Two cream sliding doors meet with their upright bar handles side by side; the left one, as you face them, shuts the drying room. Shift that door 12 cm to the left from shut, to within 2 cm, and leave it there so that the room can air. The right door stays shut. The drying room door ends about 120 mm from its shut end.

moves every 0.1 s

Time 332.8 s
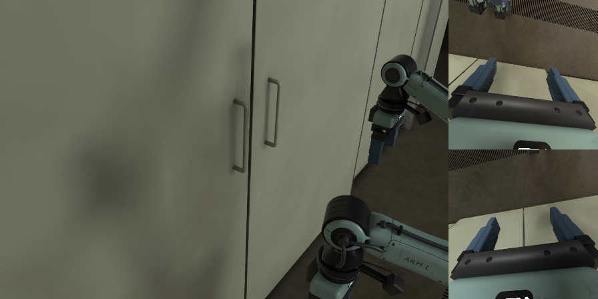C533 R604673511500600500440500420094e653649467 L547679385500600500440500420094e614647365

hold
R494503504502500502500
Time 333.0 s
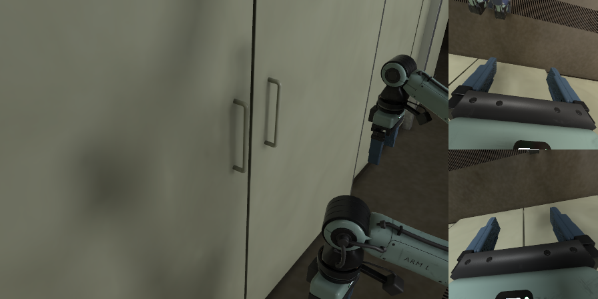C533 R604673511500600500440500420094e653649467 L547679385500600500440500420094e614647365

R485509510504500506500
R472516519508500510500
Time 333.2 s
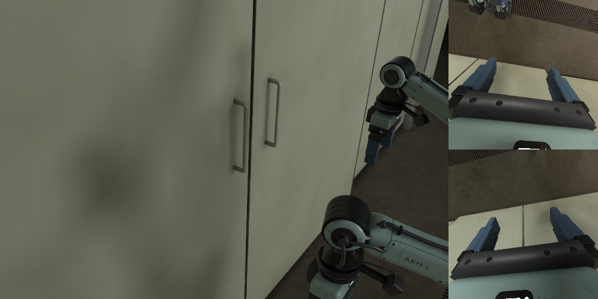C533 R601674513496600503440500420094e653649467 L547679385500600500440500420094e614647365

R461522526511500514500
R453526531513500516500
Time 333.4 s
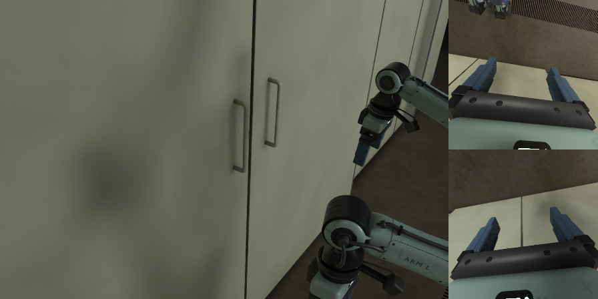C533 R594678518488599510440501420094e654649467 L547679385500600500440500420094e614647365

R449527534514500518500
R448526536514500519500
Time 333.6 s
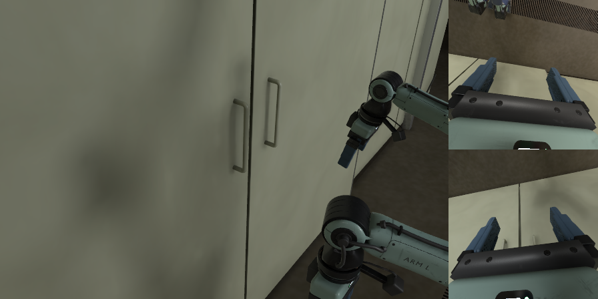C533 R585683524478596518440501420094e653649468 L547679385500600500440500420094e614647365

R447525536515500519500
R446523536514500519500
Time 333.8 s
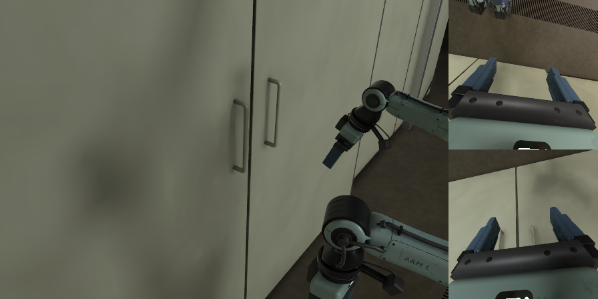C533 R576688530468591526440501420094e652649468 L547679385500600500440500420094e614647365

R445522535514500519500
R445521536514500519500
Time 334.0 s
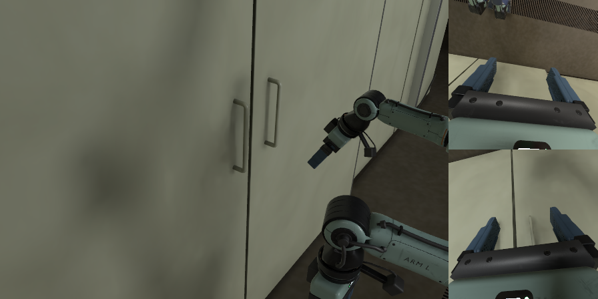C533 R567691536458585533440501420094e649650468 L547679385500600500440500420094e614647365

R446520537515500519500
R446518537514500519500
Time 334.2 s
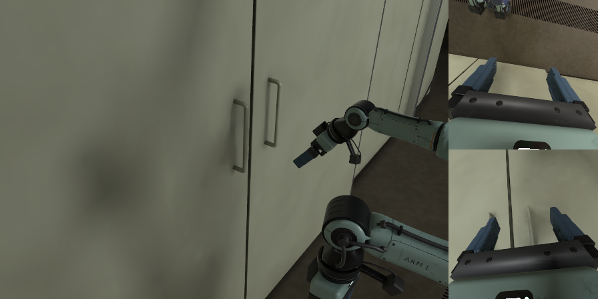C533 R558695542450577540440502420094e644652469 L547679385500600500440500420094e614647365

R445516537514499519500
R445514537514499519500
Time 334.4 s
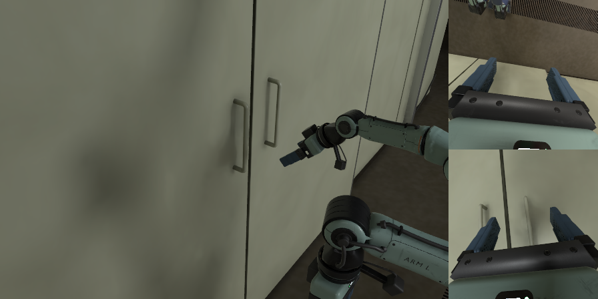C533 R548698549442568545440501420094e639654471 L547679385500600500440500420094e614647365

R445512538514499519500
R445510538514499520500
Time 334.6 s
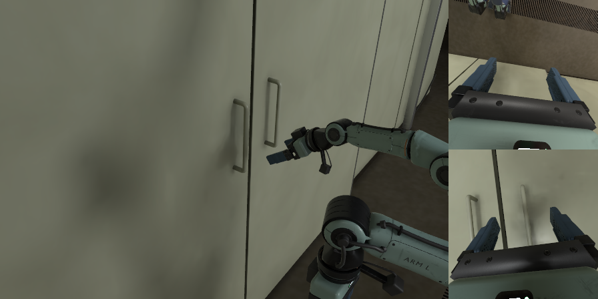C533 R539700555435557550440501420094e634657474 L547679385500600500440500420094e614647365

R445508538514499520500
R448506537513500519500
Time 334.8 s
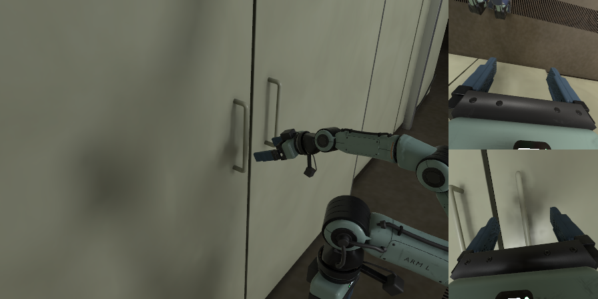C533 R529701562428545554441501420094e628662480 L547679385500600500440500420094e614647365

R453503534511500517500
R460501530509500513500
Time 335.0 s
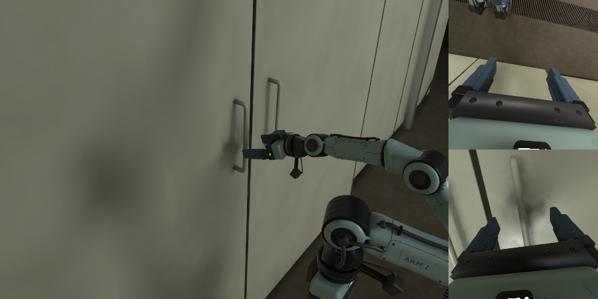C533 R521702567425534556440501420094e624669486 L546679385500600500440500420094e614647365

R467500526506500510500
R474500521504500507500
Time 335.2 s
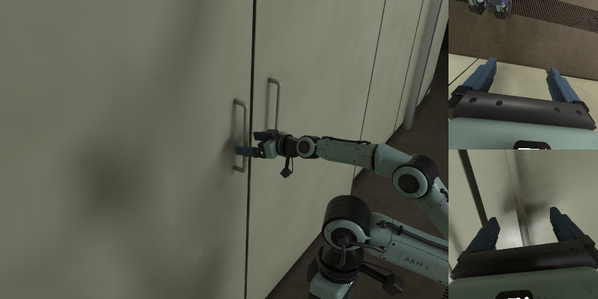C533 R516702572423528557440500420094e620676490 L547679385500600500440500420094e614647365

R481500515
R488500509
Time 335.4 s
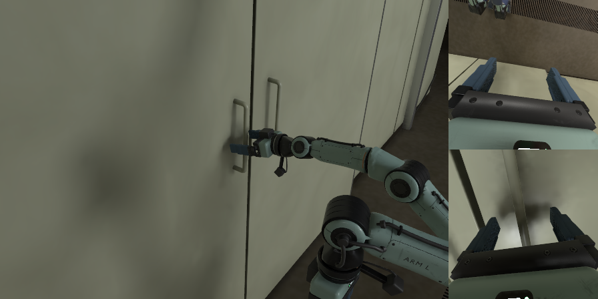C533 R513702574423526558440500420094e617681493 L546679385500600500440500420094e614647365

hold
hold
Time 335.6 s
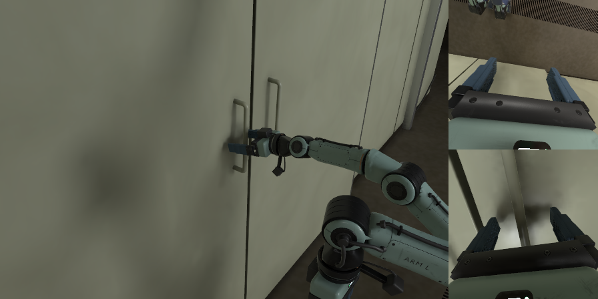C533 R512702575422526558440500420094e615683493 L547679385500600500440500420094e614647365

hold
hold
R500501500500500500460
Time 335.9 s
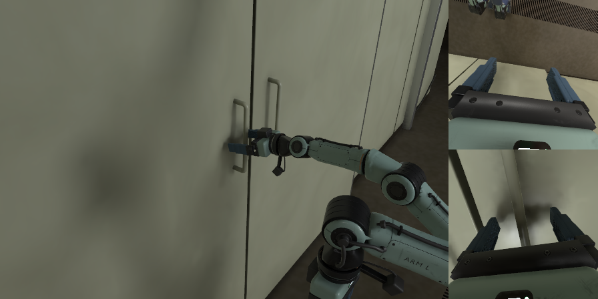C533 R512702575422526558440500420094e615683493 L547679385500600500440500420094e614647365

R500500500500500500460
R500500500500500500460
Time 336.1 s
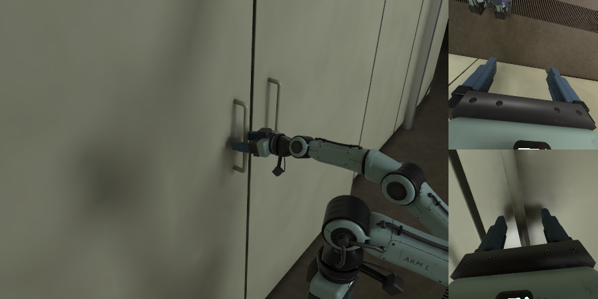C533 R512702575422526558440500420054e615683493 L547679385500600500440500420094e614647365

R500500500500500500460
R500500499500500500460
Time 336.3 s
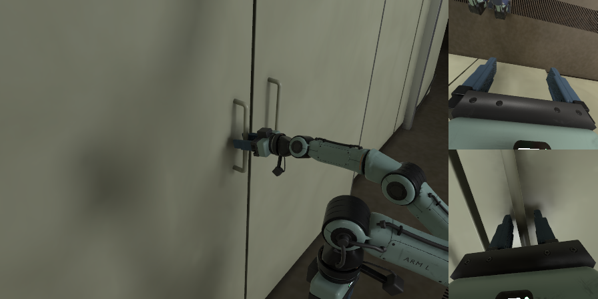C533 R512702575422526558440500420025e615683493 L547679385500600500440500420094e614647365

R500500499500500500475
hold
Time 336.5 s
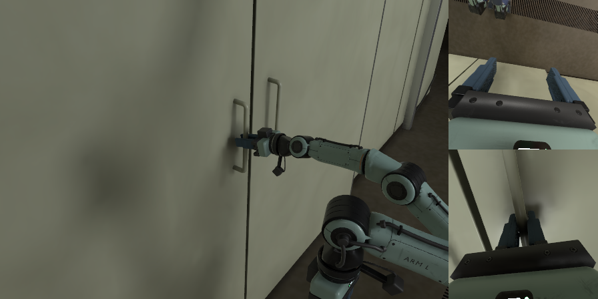C533 R512702575423526558440500420020e615683493 L547679385500600500440500420094e614647365

hold
R499500498
R498500496
R496500494
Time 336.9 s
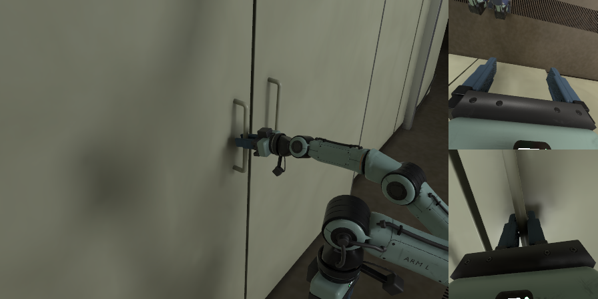C533 R512702575423526558440500420020e615683493 L547679385500600500440500420094e614647365

R494500492
R492500489
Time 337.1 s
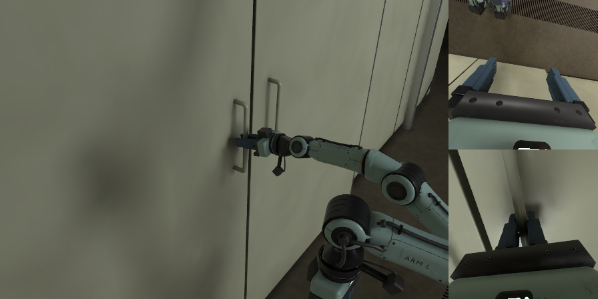C533 R512702575423526558440500420020e615683493 L547679386500600500440500420094e614647365

R489500485
R486500481
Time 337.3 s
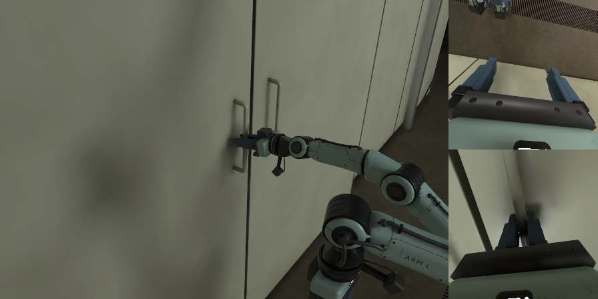C533 R512702575423526559439500421020e614683492 L547679386500600500440500420094e614647365

R483500476
R480500472
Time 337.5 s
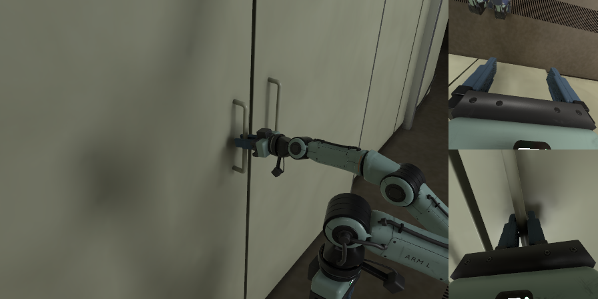C533 R512702575424526559438499421020e613683491 L547679386500600500440500420094e614647365

R476500466
R473500462
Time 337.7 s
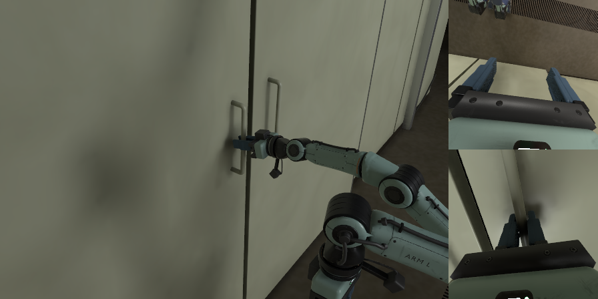C533 R510702572424526559438499421020e612683489 L547679386500600500440500420094e614647365

R472500461
R473500463
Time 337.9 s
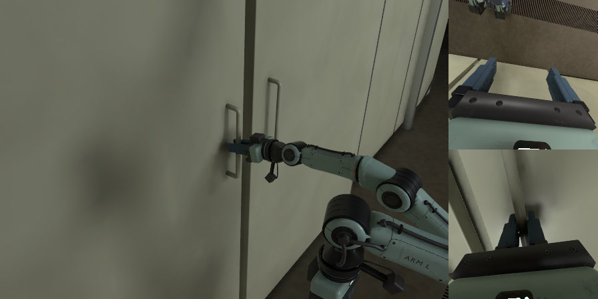C533 R505702566423526559439499421020e610683486 L547679386500600500440500420094e614647365

R477500468
R481500473
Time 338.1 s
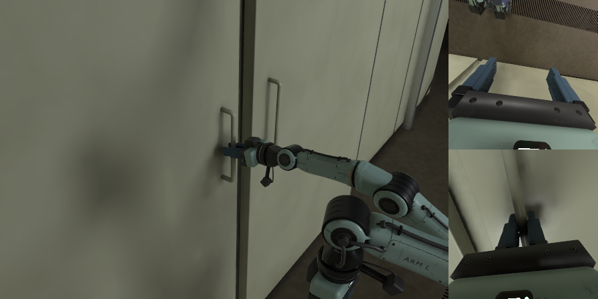C533 R501702561423526558440499420020e607684482 L547679385500600500440500420094e614647365

R483500476
R483500477
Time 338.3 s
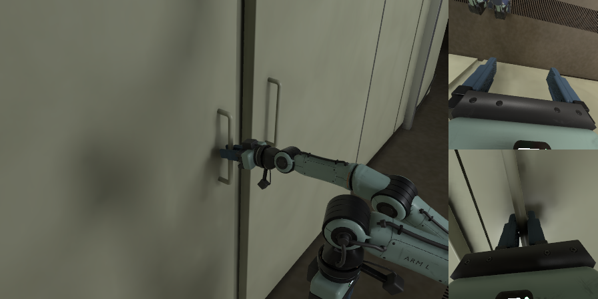C533 R500702559423526558439500420020e605684480 L547679386500600500440500420094e614647365

R483500476
R482500476
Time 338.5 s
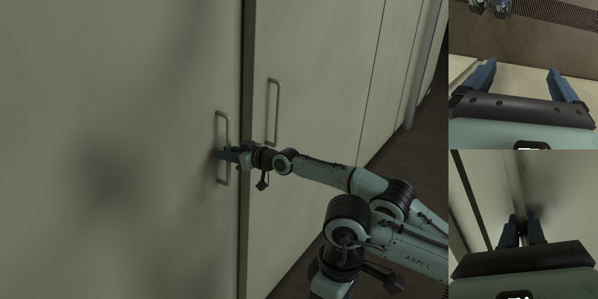C533 R498702556423526559439499421020e603685478 L547679386500600500440500420094e614647365

R483500476
R484500478
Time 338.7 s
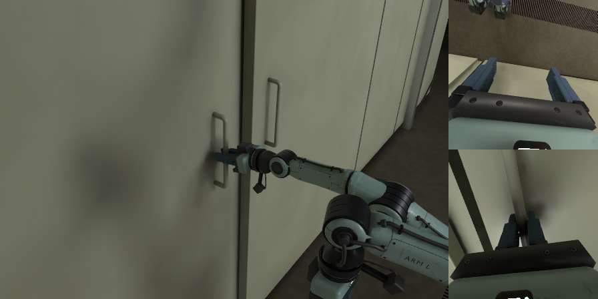C533 R496702554423526559439499421020e602686475 L547679386500600500440500420094e614647365

R487500482
R491500487
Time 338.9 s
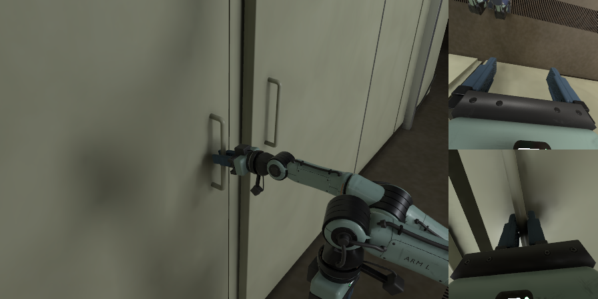C533 R494702551423526558439500420020e601687474 L547679385500600500440500420094e614647365

R494500491
hold
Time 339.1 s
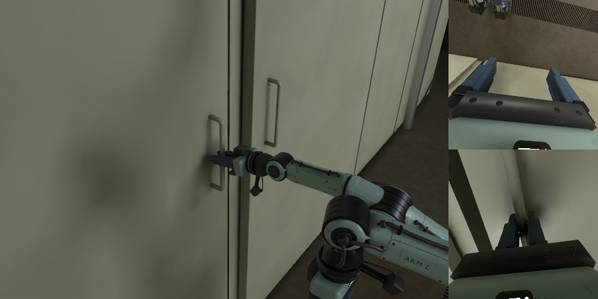C533 R494702551423526558439500420020e600687473 L547679385500600500440500420094e614647365

hold
hold
R497500495500499500525
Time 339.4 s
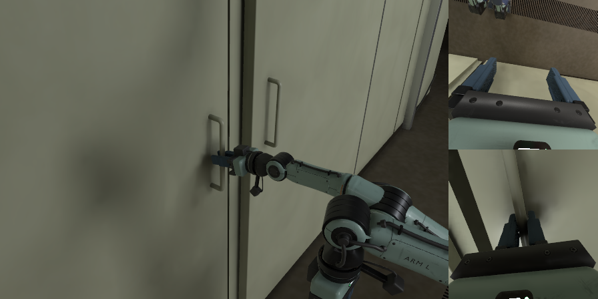C533 R494702551423526558440500420020e600687473 L547679386500600500440500420094e614647365

hold
hold
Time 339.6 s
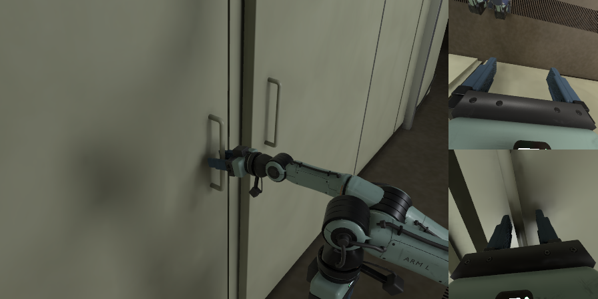C533 R493702549422526558440499420045e600687473 L546679385500600500440500420094e614647365

hold
R502500500501500500540
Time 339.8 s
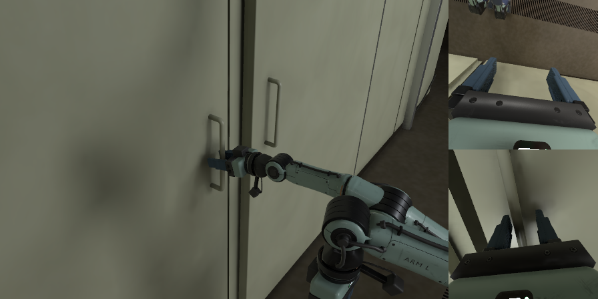C533 R493702549422526558440499420045e600687473 L547679385500600500440500420094e614647365

R508498495501500500540
R517496487500500500520
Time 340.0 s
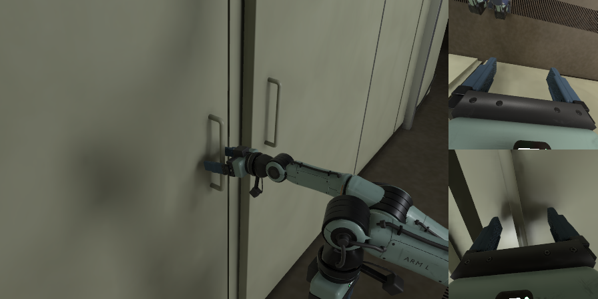C533 R494702549422525558440500420085e601686472 L546679385500600500440500420094e614647365

R530493478
R540492471
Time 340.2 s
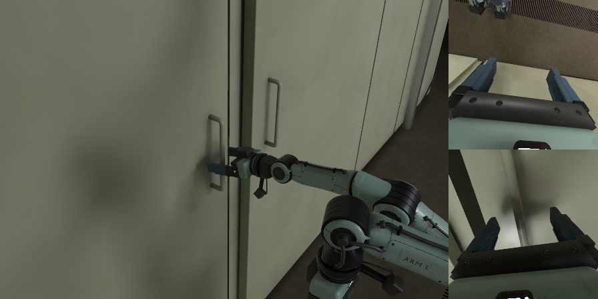C533 R498700546422525558440500420094e605679469 L546679385500600500440500420094e614647365

R545491466
R545492467500500499500
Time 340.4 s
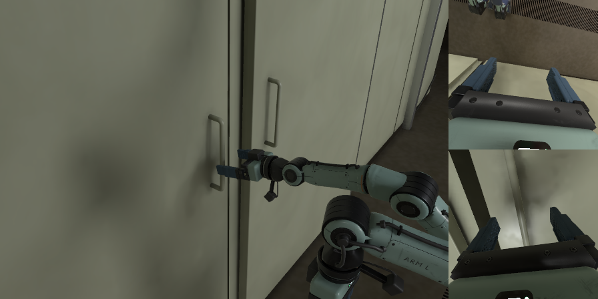C533 R505699540422525558440500420094e612669465 L547679385500600500440500420094e614647365

R538493472
R529495480e529476488
